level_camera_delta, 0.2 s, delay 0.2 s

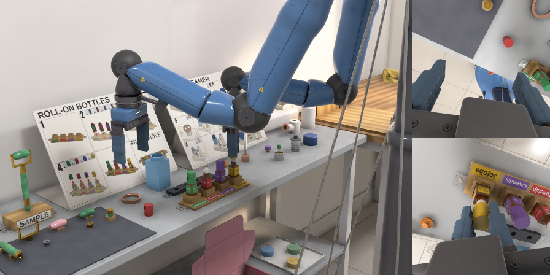R 75 571 1618, 0 100 1, -24 1 -97, 23. L -196 474 1345, 0 100 0, 45 0 90, 94. Base. Camera 681, 0 31 95, 100 1 0

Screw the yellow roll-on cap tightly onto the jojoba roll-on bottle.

R500517500499504500477 L500500500 B500500500
